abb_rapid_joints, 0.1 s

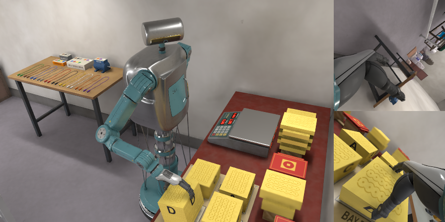R joints -28 38 33 110 60 -44 -17, 362 -497 932, 26 1 -97, 97 0 26, 96, tips 15 -25 116, 21 116 118, 4 116 119. L joints -10 12 -123 27 112 -49 14, -379 236 740, -92 2 39, 39 1 92, 96, tips 15 12 123, 21 -106 124, 4 -106 125. Torso joints 400. Base. Camera 777 -1247 1933, -43 72 -54, 88 47 -7
T_ROB_R: MoveAbsJ [-28.4,37.5,33.0,109.8,60.0,-43.8,-16.7], vmax, fine, tool0;
T_ROB_R: g_MoveTo 96.0;
T_ROB_R: Set_thumb [15.4,-24.7,116.4];
T_ROB_R: Set_index [21.4,116.4,117.6];
T_ROB_R: Set_middle [4.2,116.2,119.3];
T_ROB_L: MoveAbsJ [-9.8,11.9,-122.7,27.3,112.2,-49.0,13.8], vmax, fine, tool0;
T_ROB_L: g_MoveTo 96.0;
T_ROB_L: Set_thumb [15.2,12.0,123.1];
T_ROB_L: Set_index [21.2,-105.7,124.2];
T_ROB_L: Set_middle [4.1,-106.2,125.3];
Set_torso [400.3];
Set_base [0.0,0.0,0.0];

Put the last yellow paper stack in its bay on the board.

T_ROB_R: MoveAbsJ [-25.2,39.3,29.8,107.7,56.8,-46.3,-13.9], vmax, fine, tool0;
T_ROB_R: Set_thumb [15.3,0.2,124.4];
T_ROB_R: Set_index [20.7,99.3,123.0];
T_ROB_R: Set_middle [5.1,105.6,121.3];
T_ROB_L: MoveAbsJ [-9.8,11.9,-122.7,27.2,112.2,-49.1,13.8], vmax, fine, tool0;
Set_base [0.0,-0.1,0.0];
